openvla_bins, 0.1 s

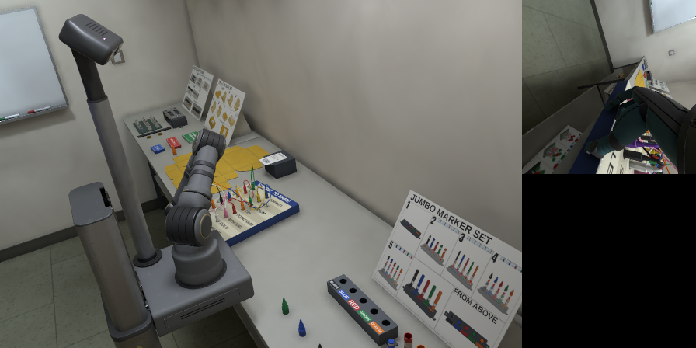R -262 232 1756, 48 66 58, -52 -31 79, 42, tips 14 -2 103, 17 68 105, 5 36 63. Base. Camera 981, -14 -88 -45

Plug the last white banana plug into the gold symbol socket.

128 125 133 128 131 130 161 128 128 129 127 130 128 128 128 128 128 128 128
